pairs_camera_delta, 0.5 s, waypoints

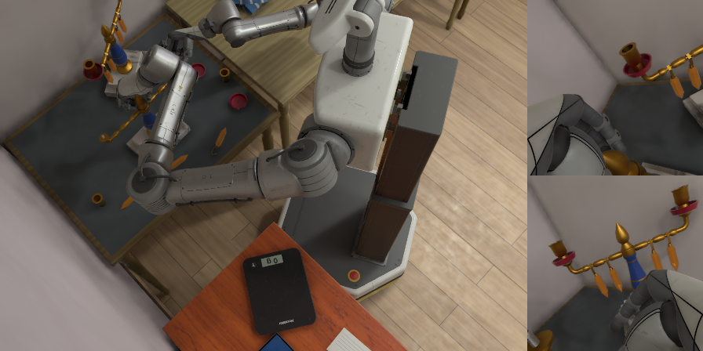R -289 -349 1796, -37 90 24, -88 -42 23, 16, tips 15 28 134, 16 73 136, 7 47 80, -11 43 71. L -363 -222 1675, 7 38 92, 100 -6 -5, 25, tips 15 -31 134, 25 -71 135, 7 -72 136, -11 -68 131. Base. Camera 1702, -7 -38 -92

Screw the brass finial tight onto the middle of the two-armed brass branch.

R: position x=+0 y=+0 z=+0 grip=-1 thumb thumb_x=+0 thumb_y=-1 thumb_z=+0 index index_x=+0 index_y=+0 index_z=+0 middle middle_x=+0 middle_y=+0 middle_z=-1 ring ring_x=+0 ring_y=+0 ring_z=+0 | L: position x=+0 y=+3 z=+0 rotation rx=+3.5 ry=+21.4 rz=+51.5 grip=-19 thumb thumb_x=+4 thumb_y=-37 thumb_z=-16 index index_x=-3 index_y=+22 index_z=-8 middle middle_x=+0 middle_y=+13 middle_z=-6 ring ring_x=+0 ring_y=+2 ring_z=+0 | base forward=+0 left=+0 turn_left=+0.0
